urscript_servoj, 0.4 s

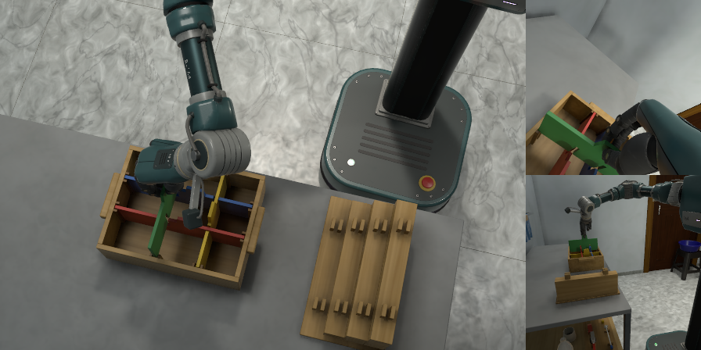R joints 104 60 -117 92 62 -93 118, 547 -427 180, 0 -2 -100, 9 -100 2, 1, tips 15 38 124, 24 54 125, 6 54 125, -10 43 56, -22 42 51. Torso joints 698. Base. Camera 853 -152 1319, -31 -10 -94, -29 96 0
servoj([1.8133, 1.0546, -2.0346, 1.6121, 1.0806, -1.6207, 2.0664])
rq_move(251)
set_thumb([0.015, 0.038, 0.124])
set_index([0.024, 0.054, 0.125])
set_middle([0.006, 0.054, 0.125])
set_ring([-0.010, 0.043, 0.056])
set_little([-0.022, 0.042, 0.051])
set_torso([0.698])
set_base([0.000, 0.000, 0.0000])

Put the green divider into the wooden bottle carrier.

servoj([1.7746, 1.0497, -2.0374, 1.6039, 1.0652, -1.5915, 2.0879])
rq_move(255)
set_thumb([0.015, 0.050, 0.120])
set_index([0.023, 0.049, 0.124])
set_middle([0.005, 0.046, 0.121])
set_ring([-0.010, 0.042, 0.056])
set_little([-0.021, 0.041, 0.051])
set_base([0.000, 0.000, 0.0001])
